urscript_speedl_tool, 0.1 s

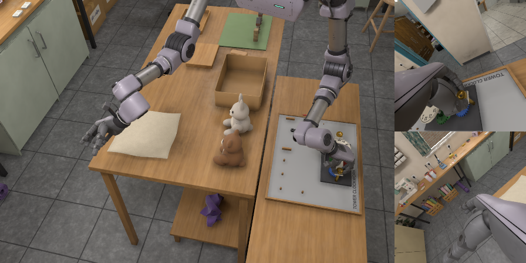R -422 951 809, -55 49 -67, -54 40 74, 96, tips 15 -12 123, 26 105 124, 5 106 125, -16 106 122, -40 102 103. L 473 1214 863, 3 100 1, -99 3 -10, 18, tips 16 -30 124, 22 -63 125, 5 -64 125, -11 -40 62, -27 -38 56. Base. Camera 1305, -5 74 67, 100 6 0

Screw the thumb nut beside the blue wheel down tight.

speedl(in_tool([0.000, 0.000, 0.000, 0.00, 0.00, 0.00]), a=5) # right
rq_move(0) # right
set_thumb([0.000, 0.000, 0.000]) # right
set_index([0.000, 0.000, 0.000]) # right
set_middle([0.000, 0.000, 0.000]) # right
set_ring([0.000, 0.000, 0.000]) # right
set_little([0.000, 0.000, 0.000]) # right
speedl(in_tool([0.004, -0.001, -0.001, 0.00, 0.05, 1.98]), a=5) # left
rq_move(247) # left
set_thumb([0.000, 0.000, 0.000]) # left
set_index([0.000, 0.000, 0.000]) # left
set_middle([0.000, 0.000, 0.000]) # left
set_ring([0.000, 0.000, -0.017]) # left
set_little([0.000, 0.000, -0.009]) # left
set_base([0.000, 0.000, 0.00])
